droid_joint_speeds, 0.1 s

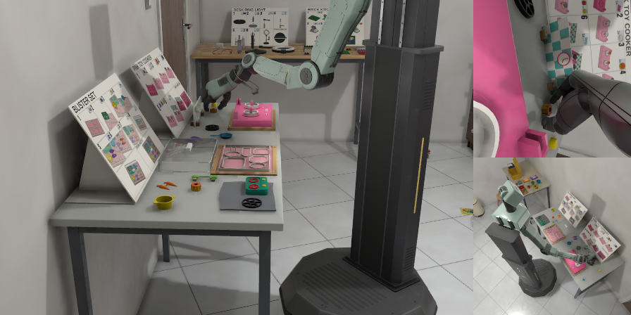R joints 84 20 75 34 -56 -98, 233 -656 23, -9 -60 -80, 99 -15 0, 22, tips 20 27 149, 20 84 150, 8 53 89, -13 48 79. Torso joints 679. Base. Camera 1319 1229 601, -50 -79 -35, -84 54 -1

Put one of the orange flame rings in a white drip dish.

[0.00, 0.00, 0.00, 0.00, 0.00, 0.00, 0.85, 0.000, 0.000, 0.000, 0.000, 0.000, 0.000, 0.000, 0.000, 0.000, 0.000, 0.000, 0.000, 0.000, 0.000, 0.000, 0.00]
